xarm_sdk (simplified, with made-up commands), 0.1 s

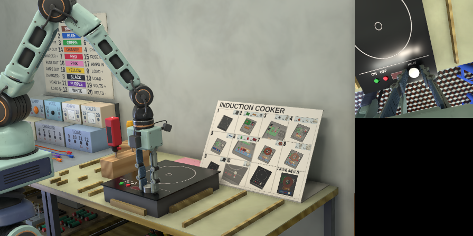R 291 -320 87, 0 0 -100, -1 -100 0, 40. Base. Camera -723 -1419 613, 71 67 -21, 67 -74 -7
arm.set_servo_cartesian([291.0, -320.4, 86.8, 179.8, -0.1, -0.3])
arm.set_gripper_position(246)
base.move(0.0, 0.0, 0.0)

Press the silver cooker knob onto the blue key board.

arm.set_servo_cartesian([291.2, -320.5, 86.7, 179.8, -0.1, -0.3])
base.move(0.0, 0.1, 0.0)
